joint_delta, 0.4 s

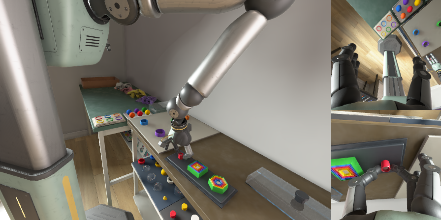R joints 36 95 -122 130 13 -42 26, 156 -425 32, 23 -11 -97, 60 80 5, 17, tips 0 -19 144, 23 79 145, 0 16 146, -23 78 145. L joints 140 31 -112 127 -68 37 -85, 395 115 441, 0 0 -100, 0 -100 0, 126, tips 0 76 145, 23 -74 147, 0 -74 147, -23 -74 147. Torso joints 855. Camera -372 -467 435, 91 21 -36, 24 -97 4

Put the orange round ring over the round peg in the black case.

R551553601545278504638522t500489501i500519488m500511500r500520488 L500500499499500500499500
